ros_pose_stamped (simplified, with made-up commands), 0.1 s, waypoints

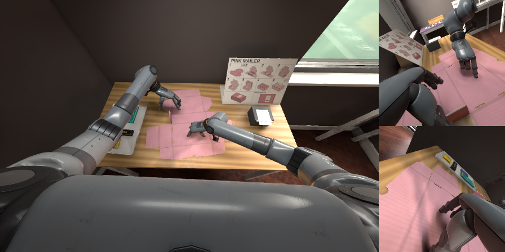R 450 -21 816, 6 2 -100, 10 99 3, 61, tips 16 -8 123, 28 94 127, 6 45 64, -13 42 57. L 575 143 922, -25 -3 -97, -15 99 0, 96, tips 17 12 122, 29 -103 124, 6 -102 124, -18 -103 122. Base. Head 3 61. Camera 111 3 1542, 48 2 -88, 4 -100 0
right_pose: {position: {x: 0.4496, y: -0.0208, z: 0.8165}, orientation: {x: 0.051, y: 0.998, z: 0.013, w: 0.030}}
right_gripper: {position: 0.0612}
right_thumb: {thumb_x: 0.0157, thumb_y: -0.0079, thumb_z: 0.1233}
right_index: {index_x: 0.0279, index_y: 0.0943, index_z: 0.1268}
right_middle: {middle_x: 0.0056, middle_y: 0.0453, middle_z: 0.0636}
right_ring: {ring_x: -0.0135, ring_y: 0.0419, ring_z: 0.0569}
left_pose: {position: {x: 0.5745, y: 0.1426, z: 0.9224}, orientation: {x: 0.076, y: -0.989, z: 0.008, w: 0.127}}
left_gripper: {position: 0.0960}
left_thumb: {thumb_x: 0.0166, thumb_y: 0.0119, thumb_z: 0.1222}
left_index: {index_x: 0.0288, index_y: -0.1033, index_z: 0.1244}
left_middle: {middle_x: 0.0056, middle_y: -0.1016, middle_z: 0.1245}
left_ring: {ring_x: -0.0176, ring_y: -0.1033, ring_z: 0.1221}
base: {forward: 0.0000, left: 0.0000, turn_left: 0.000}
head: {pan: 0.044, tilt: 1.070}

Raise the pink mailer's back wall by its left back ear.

right_pose: {position: {x: 0.4486, y: -0.0252, z: 0.8003}, orientation: {x: 0.051, y: 0.998, z: 0.006, w: 0.027}}
right_gripper: {position: 0.0451}
right_thumb: {thumb_x: 0.0169, thumb_y: 0.0035, thumb_z: 0.1260}
right_index: {index_x: 0.0278, index_y: 0.0888, index_z: 0.1279}
right_middle: {middle_x: 0.0056, middle_y: 0.0454, middle_z: 0.0636}
right_ring: {ring_x: -0.0133, ring_y: 0.0412, ring_z: 0.0569}
left_pose: {position: {x: 0.5774, y: 0.1432, z: 0.9199}, orientation: {x: 0.076, y: -0.989, z: 0.007, w: 0.129}}
left_gripper: {position: 0.0954}
left_thumb: {thumb_x: 0.0166, thumb_y: 0.0109, thumb_z: 0.1223}
left_index: {index_x: 0.0288, index_y: -0.1026, index_z: 0.1239}
left_middle: {middle_x: 0.0056, middle_y: -0.1044, middle_z: 0.1249}
left_ring: {ring_x: -0.0179, ring_y: -0.1042, ring_z: 0.1207}
head: {pan: 0.044, tilt: 1.064}
